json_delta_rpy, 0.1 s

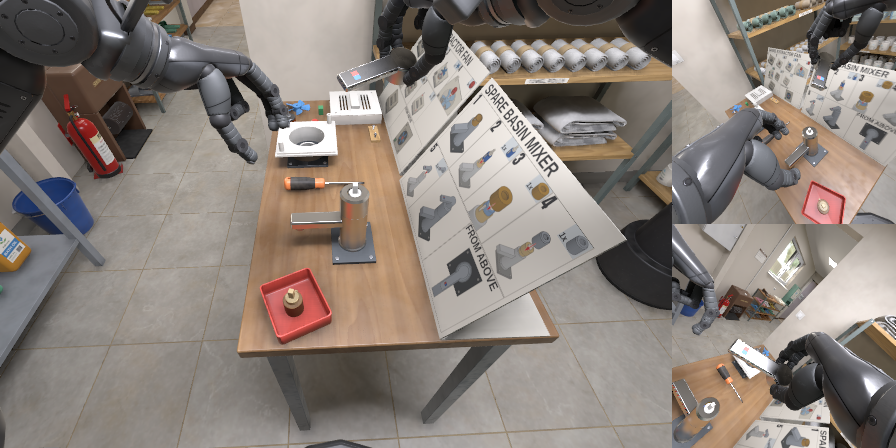R 521 37 383, 35 27 -90, 62 65 44, 28, tips 16 23 124, 25 66 125, 4 66 125, -10 43 56, -22 42 51. L 413 192 320, 1 -41 -91, -99 12 -6, 56, tips 15 -11 124, 24 -82 125, 6 -83 126, -10 -40 66, -22 -40 59. Base. Head 13 46. Camera 85 19 547, 65 16 -74, 23 -97 -1

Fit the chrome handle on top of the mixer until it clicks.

{"right": {"position": {"x": 0.5, "y": 11.5, "z": -24.3}, "rotation": {"roll": -2.6, "pitch": 4.9, "yaw": -6.6}, "grip": 0.14}, "left": {"position": {"x": -4.3, "y": 14.9, "z": -6.4}, "rotation": {"roll": 6.3, "pitch": 0.6, "yaw": 2.3}}}
